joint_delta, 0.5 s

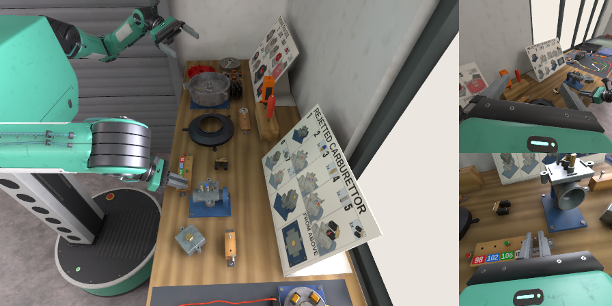R joints 94 0 -146 120 -164 86 149, 497 -39 29, 83 7 -55, 9 -100 0, 13. L joints -18 56 38 138 -93 47 -21, 475 350 360, 80 -55 -23, -59 -77 -22, 110. Torso joints 657. Base. Camera 694 -529 764, -4 66 -75, 100 6 0

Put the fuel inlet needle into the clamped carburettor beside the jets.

R502501502504501502499500 B500500500
